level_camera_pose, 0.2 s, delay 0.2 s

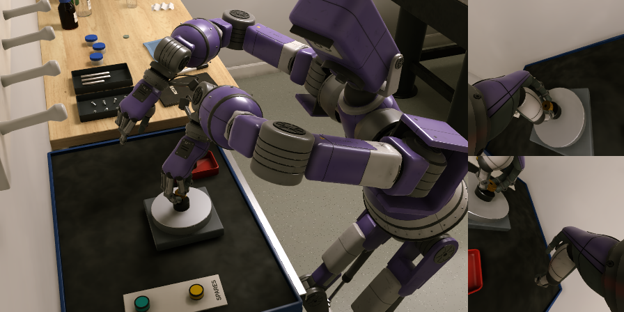R -256 763 1082, -33 94 8, -50 -10 -86, 35, tips 16 12 124, 15 81 125, 6 43 74, -10 40 66. L -126 797 906, 0 100 0, 61 0 79, 19, tips 15 -29 124, 24 -62 125, 6 -63 125, -10 -40 63. Base. Camera 888, 0 61 79, 100 1 0
R436691521467594508450490414035t500500500i500500500m500500500r500500500 L469699476500600500561500579019t500500500i500500500m500500500r500500500 B500500500

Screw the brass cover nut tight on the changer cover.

R436691520467594508450490414035 L469699476500600500600500502004t500485496i499506499m500506498r500500495
